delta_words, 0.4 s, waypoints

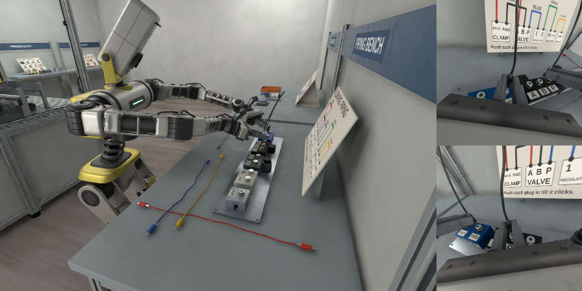R 192 391 955, 93 34 11, 12 0 -99, 12. L 235 391 1072, 63 34 -70, -74 0 -67, 12. Base. Camera 497, -1 42 91, 100 2 0

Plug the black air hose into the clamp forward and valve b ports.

R right 2 down 5 tipaway 0 close 12 L right 1 down 4 close 12 B500500500
